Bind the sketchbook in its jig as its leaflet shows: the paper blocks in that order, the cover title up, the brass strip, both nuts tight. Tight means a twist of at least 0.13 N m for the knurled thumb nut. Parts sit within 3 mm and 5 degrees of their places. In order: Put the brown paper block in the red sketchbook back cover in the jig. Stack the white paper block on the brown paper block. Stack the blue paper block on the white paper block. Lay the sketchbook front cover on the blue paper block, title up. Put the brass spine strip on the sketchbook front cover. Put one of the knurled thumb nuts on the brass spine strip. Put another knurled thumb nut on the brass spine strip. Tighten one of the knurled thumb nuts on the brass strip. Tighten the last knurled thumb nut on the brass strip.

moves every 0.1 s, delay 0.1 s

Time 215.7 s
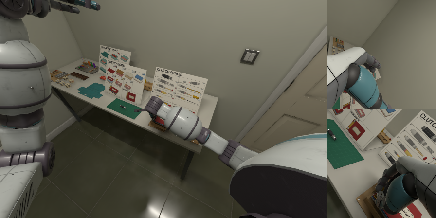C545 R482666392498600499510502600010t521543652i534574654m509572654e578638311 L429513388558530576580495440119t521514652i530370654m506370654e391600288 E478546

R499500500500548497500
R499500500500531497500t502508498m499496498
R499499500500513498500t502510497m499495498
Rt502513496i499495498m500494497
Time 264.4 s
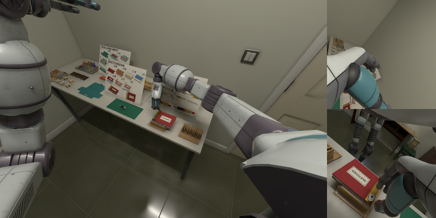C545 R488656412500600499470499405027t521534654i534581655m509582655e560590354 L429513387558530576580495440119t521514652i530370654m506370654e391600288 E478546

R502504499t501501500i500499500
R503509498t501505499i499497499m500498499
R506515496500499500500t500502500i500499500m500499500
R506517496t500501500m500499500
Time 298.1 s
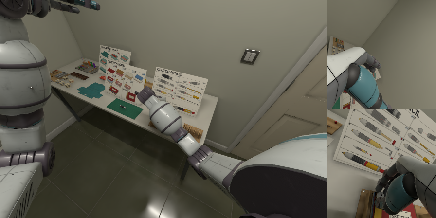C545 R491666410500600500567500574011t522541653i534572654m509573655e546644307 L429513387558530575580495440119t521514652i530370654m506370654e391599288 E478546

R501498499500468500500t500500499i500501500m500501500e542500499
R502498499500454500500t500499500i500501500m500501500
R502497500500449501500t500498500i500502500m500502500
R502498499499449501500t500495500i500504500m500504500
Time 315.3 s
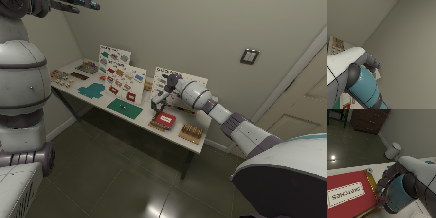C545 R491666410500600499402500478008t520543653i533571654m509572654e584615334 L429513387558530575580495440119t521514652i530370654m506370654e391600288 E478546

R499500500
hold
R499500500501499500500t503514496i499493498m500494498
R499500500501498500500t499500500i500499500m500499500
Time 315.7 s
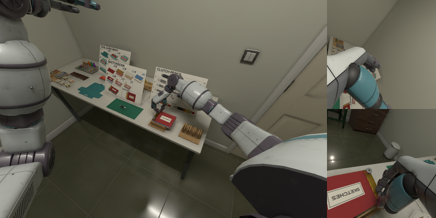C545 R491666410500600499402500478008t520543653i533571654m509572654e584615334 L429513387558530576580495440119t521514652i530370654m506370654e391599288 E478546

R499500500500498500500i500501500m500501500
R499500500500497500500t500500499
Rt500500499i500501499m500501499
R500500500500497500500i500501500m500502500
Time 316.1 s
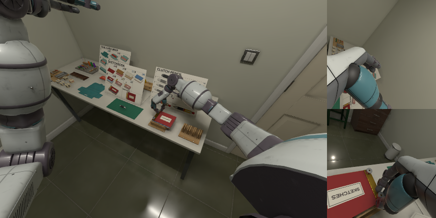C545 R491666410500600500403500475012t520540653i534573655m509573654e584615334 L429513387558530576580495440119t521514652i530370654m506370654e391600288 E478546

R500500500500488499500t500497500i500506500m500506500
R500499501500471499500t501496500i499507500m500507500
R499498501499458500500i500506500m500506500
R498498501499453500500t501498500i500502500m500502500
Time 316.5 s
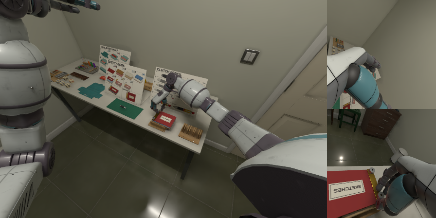C545 R491665410500600501413500451021t520537653i533578654m509579654e575610340 L429513387558530576580495440119t521514652i530370654m506370654e391599289 E478546

R499500501499452499500t501500500
R499501500500452498500m500499500
R500500500499462498500
R500500500499480498500
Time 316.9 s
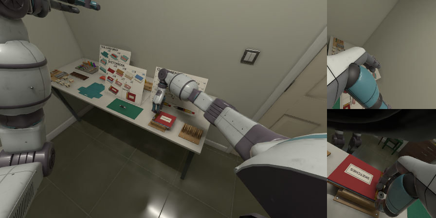C545 R491666410499600500454500411023t521536653i534579654m509580654e562603347 L429513388558531576580495440119t521514652i530370654m506370654e392599288 E478546

hold
hold
R500499500
hold
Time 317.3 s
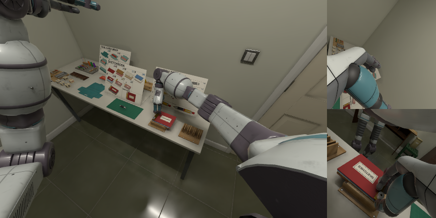C545 R491666410500600499471499404023t521536653i534579654m509580654e557601349 L429513387558530575580495440119t521514652i530370654m506370654e391600288 E478546

hold
hold
R499501500
hold
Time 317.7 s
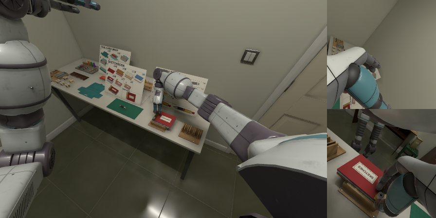C545 R491665410501600499470500404023t521536653i534579654m509580654e557600349 L429513387558530576580495440119t521514652i530370654m506370654e392600288 E478546

hold
hold
Rm500499500
R501499499501501501500t500504500i500496500m500496500
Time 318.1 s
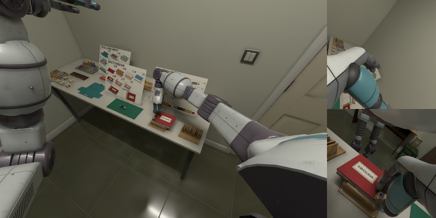C545 R491666410501600499470500404023t521536653i534579654m509580654e556600349 L429513387558530576580495440119t521514652i530370654m506370654e391600288 E478546

hold
R501500500500501500500i500496500m500496500
Rt500498500i500496500m500496500
R500500500500501500500t500498500i500496500m500496500
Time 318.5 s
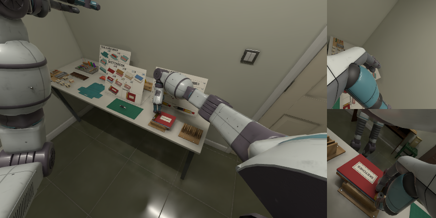C545 R491665410500600500469500405016t521539653i534575654m509576654e557601349 L429513387558530575580495440119t521514652i530370654m506370654e391600288 E478546

Ri500496500m500496500
R500500500500501500500i500501500m500496500
R500500501500501500500m500496500
R500500501500502500500t501505499i499497499m500498499
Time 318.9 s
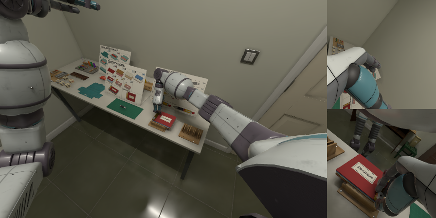C545 R491665410500600500468500405015t521537653i534574654m509571655e558601349 L429513387558530576580495440119t521514652i530370654m506370654e391600288 E478546

R500500500500507500500t502516496i499491498m500494497
R501500500500513500500t503526492i498486496m499490494
R501500500500516500500t502520494i498489497m499492496
R501500500500516501500t503520493i498489496
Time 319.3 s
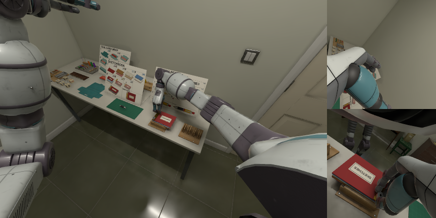C545 R491665410501600500457500410008t520542652i534572655m508569653e560602348 L429513387558530575580495440119t521514652i530370654m506370654e392600288 E478546

R500500499500516501500t504521492i497487495m500491496
R500501499500516501500t505524491i497486494m500490495e518507493
R500501499500516500500
R501500500500516500500
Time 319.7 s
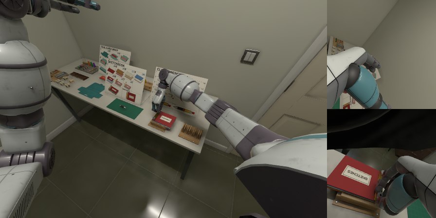C545 R491665410500600500438500421007t520542652i534571654m509569653e566606345 L429513387558530575580495440119t521514652i530370654m506370654e391600288 E478546

R500500500500516501500
R501500500500516501500
R500500499500516501500
R500500499500516501500t505521493i497487495m499492496
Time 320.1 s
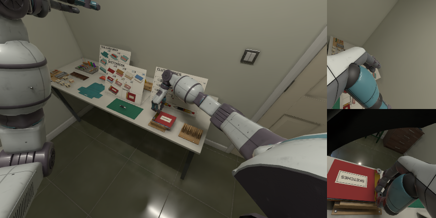C545 R491665410500600500422500437007t520542652i534572654m509569653e572608342 L429513387558530575580495440119t521514652i530370654m506370654e391600288 E478546

R500501499500516501500t506524491i497486494m499491495
R500500499500516500500
R500501500500516500500
R500500500500516501500
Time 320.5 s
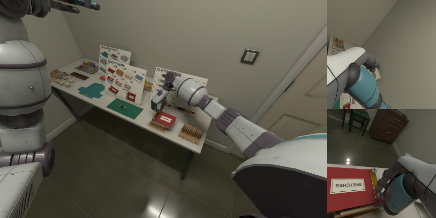C545 R491665410501600500410500456007t520542652i534571654m508569653e578612338 L429513387558530575580495440119t521514652i530370654m506370654e391600288 E478546

R500500499501516501500
R500500499501515501500
R500500499500510500500t506521493i497486495m500492496
Rt506522492m500491496
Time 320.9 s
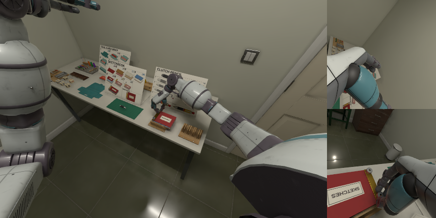C545 R491665410500600500403500476007t520543652i534571654m508570653e584615334 L429513387558530575580495440119t521514652i530370654m506370654e391600288 E478546

Rt507523491i497485494m500490495
hold
hold
R500501499500499501500t503512497i498493498m500495498
R500501499500498500500t499500500i499500500m499500500
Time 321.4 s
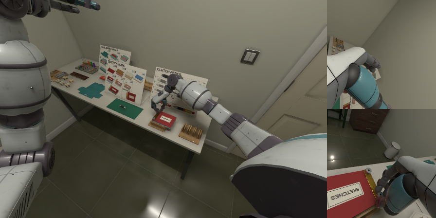C545 R491665410500600500403500478007t520543652i534571654m509570653e584615333 L429513387558530575580495440119t521514652i530370654m506370654e391600288 E478546

R500501499500498500500i500501500m500501500
R500501500500498500500t501500500i500501500
R500501500500497500500t501500500i500501500m500501500
R500500500500494500500t501499500i500501500m500501500
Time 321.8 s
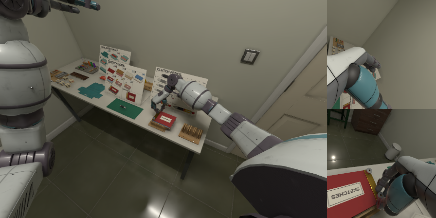C545 R491666410500600500403500475011t519541652i534573654m508571653e584615334 L429513388558530576580495440119t521514652i530370654m506370654e391600288 E478546

R500499500500480500500t501496500i500505500m500505500
R500498500500464500500m500505500
R498498501500455499500i500505500m500505500
R498499502499453499500t501499500m500504500
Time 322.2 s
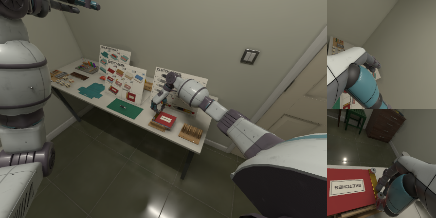C545 R491665410499600501413500451018t520538652i534577654m508575653e578612338 L429513387558530576580495440119t521514652i530370654m506370654e391600289 E478546

R498500501499452499500m500502501
R499500500499455499500t501500501m501502501
R499500500500471498500i499500500
R500500501500488498500
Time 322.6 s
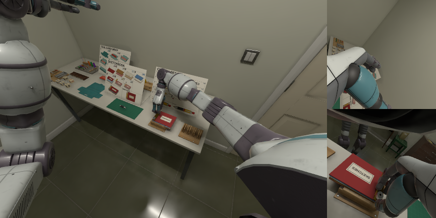C545 R491666410498600500460499408022t521536652i534579654m509579654e561603348 L429513387558531576580495440119t521514652i530370654m506370654e392599288 E478546

R501500500
hold
hold
Rt501504500i500497500m500497500
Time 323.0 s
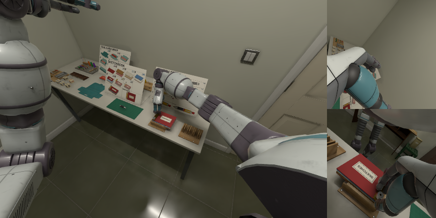C545 R491665410500600500470500405022t521537653i533579654m509579654e557601349 L429513387558530576580495440119t521514652i530370654m506370654e391600288 E478546

Rt501505500i500496500m500495500
R500500501500501500500t500505500i500495500
Rt500504500i500495500m500495500
R500501500500501500500t500499500i501500500m500495500
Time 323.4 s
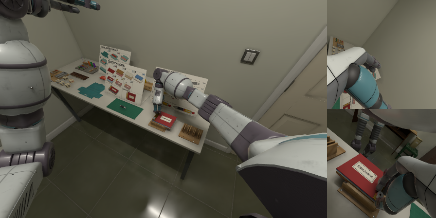C545 R491666410500600500470500405015t521540653i533576655m509575654e557601349 L429513387558530576580495440119t521514652i530370654m506370654e392600288 E478546

R500501500500501500500m500495500
Rt500502500i500498500m500499500
R500500500500501500500t501512497i499493499m499496498
Rt502519494i498490497m499494496
